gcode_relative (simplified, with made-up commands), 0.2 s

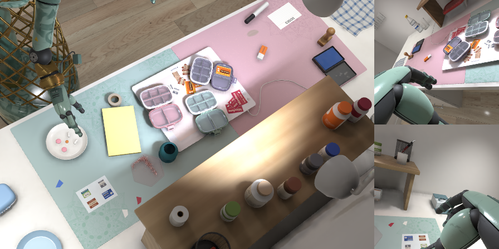R 363 -495 211, 56 -12 -82, 18 -95 26, 48, tips 13 -2 104, 13 80 105, 5 37 62. L 427 -19 200, 0 0 -100, -100 0 0, 81, tips 13 10 103, 18 -89 104, 3 -89 105. Camera 534 -1010 1363, 9 44 -89, 97 15 17

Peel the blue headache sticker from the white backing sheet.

T1 G91 G1 X9.2 Y-15.1 Z1.5 A2.2 B-3.2 C-6.8 S48.0
